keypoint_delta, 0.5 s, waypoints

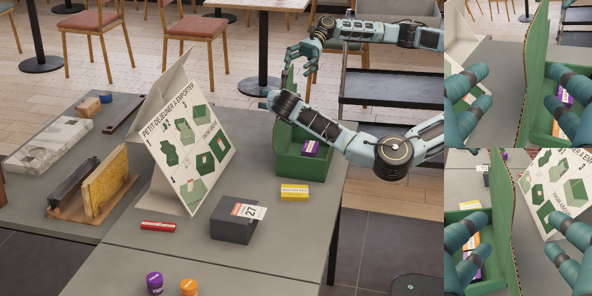R 240 732 1881, -54 36 -76, -83 -14 54, 57, tips 19 -36 131, 19 37 131, -19 36 131, -19 -37 131. L 152 733 1607, -2 36 93, 99 12 -2, 56, tips 19 36 131, 19 -36 131, -19 -36 131, -19 36 131. Base. Camera 1018, -1 49 87, 100 2 0

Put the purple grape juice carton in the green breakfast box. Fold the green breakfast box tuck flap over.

R500501498500498498494500506t500499500i500501500m500500500r500500500 L500500499505500500496499500t500500500i500499500m500499500r500501500 B500500500
